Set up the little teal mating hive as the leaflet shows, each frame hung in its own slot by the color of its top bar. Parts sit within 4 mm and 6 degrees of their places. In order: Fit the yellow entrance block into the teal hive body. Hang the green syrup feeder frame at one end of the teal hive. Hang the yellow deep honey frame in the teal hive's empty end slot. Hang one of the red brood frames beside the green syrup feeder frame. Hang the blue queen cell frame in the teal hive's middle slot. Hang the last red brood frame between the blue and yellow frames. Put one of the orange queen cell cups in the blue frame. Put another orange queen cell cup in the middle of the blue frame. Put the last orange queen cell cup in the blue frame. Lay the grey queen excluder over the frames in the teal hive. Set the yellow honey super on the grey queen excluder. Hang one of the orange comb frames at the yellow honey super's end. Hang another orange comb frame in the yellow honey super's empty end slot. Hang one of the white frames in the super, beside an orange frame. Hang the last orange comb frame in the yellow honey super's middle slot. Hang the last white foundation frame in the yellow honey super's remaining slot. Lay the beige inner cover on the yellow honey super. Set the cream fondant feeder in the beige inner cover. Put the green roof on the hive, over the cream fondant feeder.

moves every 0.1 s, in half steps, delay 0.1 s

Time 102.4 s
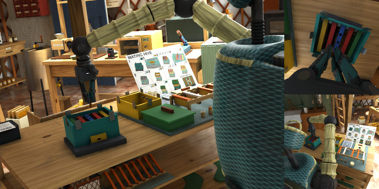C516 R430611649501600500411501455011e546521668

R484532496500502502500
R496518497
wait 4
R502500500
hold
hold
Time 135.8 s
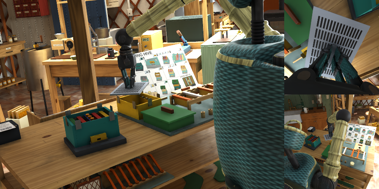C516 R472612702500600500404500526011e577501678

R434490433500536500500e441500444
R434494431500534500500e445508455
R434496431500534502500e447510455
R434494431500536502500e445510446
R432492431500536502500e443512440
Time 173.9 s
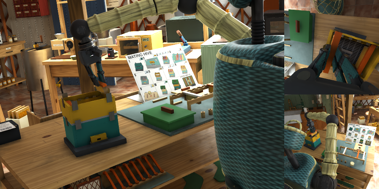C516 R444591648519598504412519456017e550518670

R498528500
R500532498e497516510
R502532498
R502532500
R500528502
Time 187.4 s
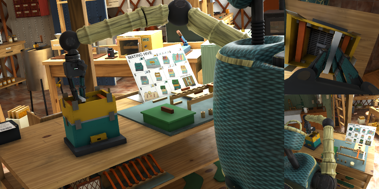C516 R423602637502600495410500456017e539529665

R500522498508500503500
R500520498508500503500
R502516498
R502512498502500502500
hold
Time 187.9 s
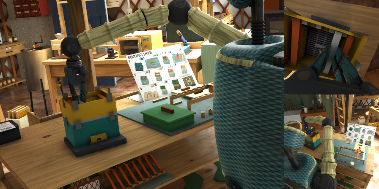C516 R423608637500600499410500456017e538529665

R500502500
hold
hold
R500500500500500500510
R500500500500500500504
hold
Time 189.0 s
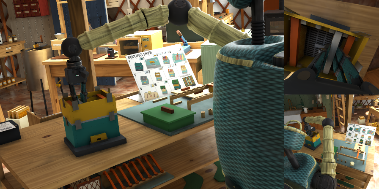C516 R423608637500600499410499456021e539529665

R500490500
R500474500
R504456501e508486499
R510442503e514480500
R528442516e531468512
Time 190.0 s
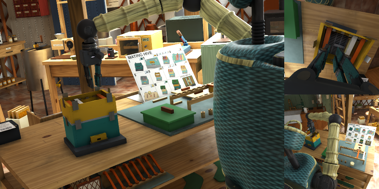C516 R442592649499600500411499455021e556516675

R590502554500498498500e584480555
R592504554498498498500e584484551
R592506554498496498500e586488550
R592508554e587492548
R592510554500498498500e587496546
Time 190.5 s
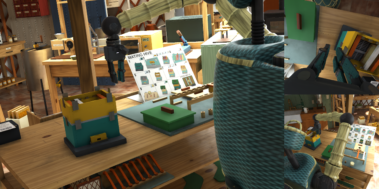C516 R466593663499600500412499452021e579511689

R590514554500498498500e585500541
R590516554500498498500e586502539
R590518554500498498500e588506538
R590518554500498498500e588508534
R590518554500498498500e589512532
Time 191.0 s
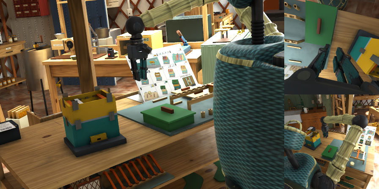C516 R491598678499600500413499451021e603511701

R588518552500498498500e589514530
R588520552500496498500e589516528
R588518552e592518524
R588516554500498498500e592520520
R588518552500498498500e592524518
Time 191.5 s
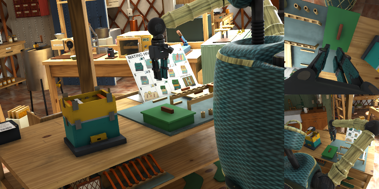C516 R515603693499600500414500448021e629515709

R588518552e593526514
R590518552500498498500e593530512
R588518554500496500500e594534508
R588518552e592536504
R588518552500498498500e591538502
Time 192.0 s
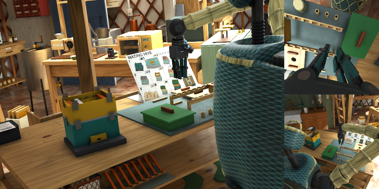C516 R539608708499600500416499446021e655523713

R588518552e589542500
R588518554502498498500e589544496
R588516554502496498500e588546491
R588516552e584550489
R586518552500498498500e582552487
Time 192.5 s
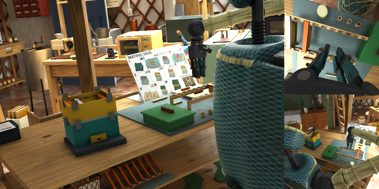C516 R564613723499600500417500444021e681536713

R586520552e579554484
R579522547500498498500e569552485
R564526539
R545526528502498498500
R524526517
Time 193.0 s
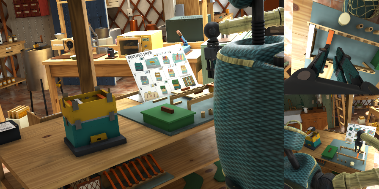C516 R585619735499600500418499443021e701550709

R509518505
R502508500
hold
hold
hold
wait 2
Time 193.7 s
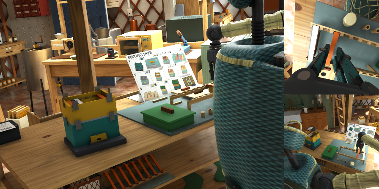C516 R587622737500600501418500443021e704553708

R496498499
hold
hold
R500500498
hold
hold
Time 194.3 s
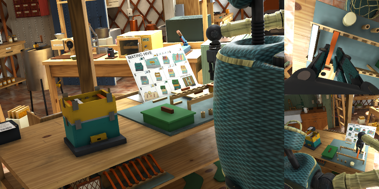C516 R587622737500600501418500443021e703553708

hold
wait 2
R500518500
R500536500
R500540500
R498532500
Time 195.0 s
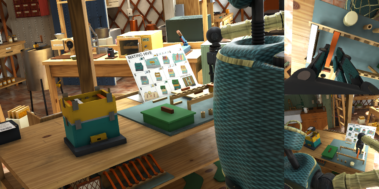C516 R587626737500600501418500443021e703554709

R498526498e499512506
R498520498
R500512500
hold
hold
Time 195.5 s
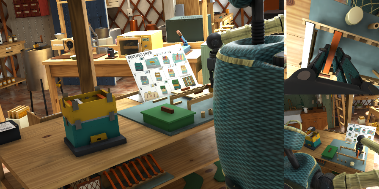C516 R587633737500600501418500443021e702556710

R498498498500500500488
hold
hold
hold
hold
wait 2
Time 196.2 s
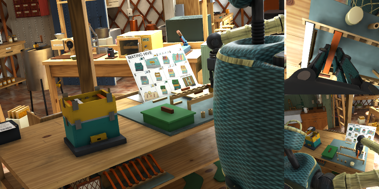C516 R587633737500600501418500442018e702556710

hold
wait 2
R500476500
R498448498
R493422495
R481412487e489468494
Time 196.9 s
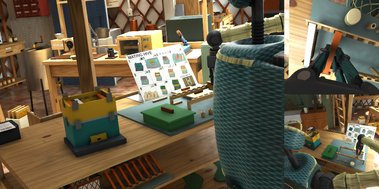C516 R587628737500600501418500443017e703554709

R453424472e461454505
R427448456498502498500e438438512
R412464448e421436516
R409472444498502500500e418442513
R411478444498504502500e416446511
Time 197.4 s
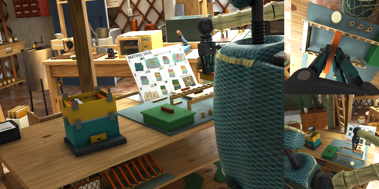C516 R572610729501600500418501443017e691541710

R411478444e414450509
R408478446498502502500e412452507
R408478446498502500500e409454504
R409480444498504500500e407458502
R409480444e407462498
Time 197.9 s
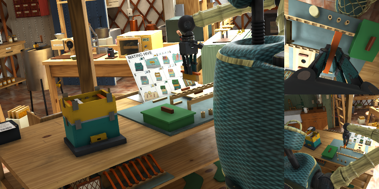C516 R548604713501600499416501445017e666526712

R408478446500502502500e408464494
R408478446500502502500e409466490
R409478444498504502500e407470488
R409480444e407474484
R408478446500502502500e408476482
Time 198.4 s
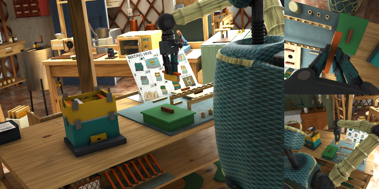C516 R524599698502600498415501448017e640516710

R408478446500502500500e408478478
R408478446498504500500e406480476
R408480446e409484474
R408478446500502502500e411486470
R410480446500502502500e414490466
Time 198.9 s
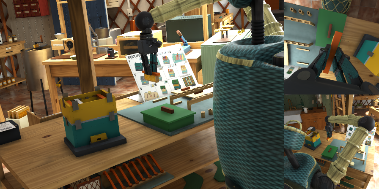C516 R499593683503600497413501450017e614510703

R411478444e414494464
R410478446500504502500e414496463
R408480446e412498460
R409484444498502500500e411504458
R409486444498502500500e413508454
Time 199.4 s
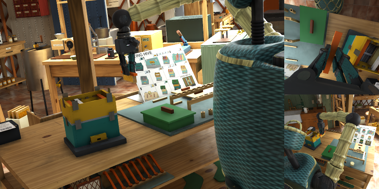C516 R474587668502600497412500452017e589508693

R408488446500502502500e415510453
R410490446500502502500e414514450
R409494444500504502500e414518448
R409500444e415522444
R412506446500502500500e416528445
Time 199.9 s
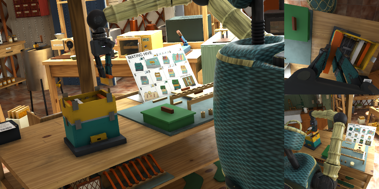C516 R449584652503600495411500454017e565512679

R425514454e428532452
R440524466500502502500e444528462
R464528479e466522481
R485526492
R496514499
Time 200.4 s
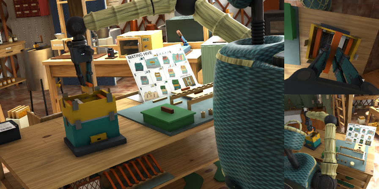C516 R431589641503600495410500456017e547520668

hold
hold
hold
hold
R502500502
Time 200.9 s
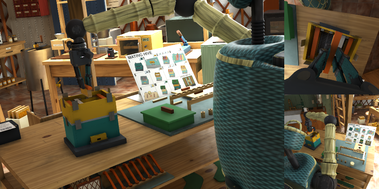C516 R430591641502600495410500456017e547520668

hold
R502500500
hold
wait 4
R500508500
R500518500
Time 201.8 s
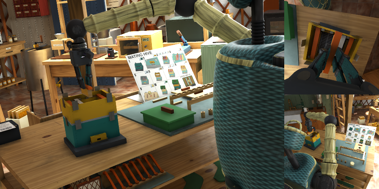C516 R431591641502600495410500456017e547520668

R500526500
R500532498
R502536498
R502534498e495514509
R500528502
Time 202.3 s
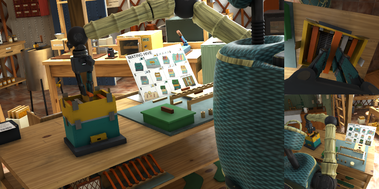C516 R431599641502600495410500456017e546522669

R497524506
R498520502504500503500
R500522498508500503500
R502520498508500503500
R502516498506500503500
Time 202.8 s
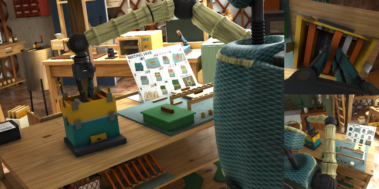C516 R431606641501600498410500456017e545524669

R500510498
R500506500
R500504500
hold
hold
R502500500500500500510
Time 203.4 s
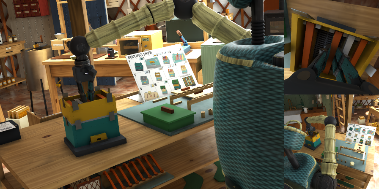C516 R431608641500600500410500456017e545523668

R502500500500500500504
hold
hold
R500490498
R500472498e504494499
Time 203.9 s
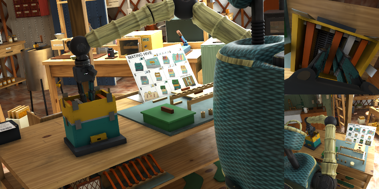C516 R431608641500600500410500456021e545523669

R504452503e510486499
R509440507e518478500
R532442520e536468515
R564454539500498500500e564462537
R586470552e582462551
